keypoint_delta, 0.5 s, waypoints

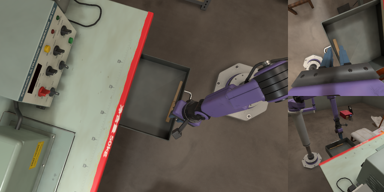R 116 949 33, -27 96 -6, -85 -21 48, 24. Camera 1056, 0 99 11, 100 0 0

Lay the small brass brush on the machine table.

R440529515542477426537501421
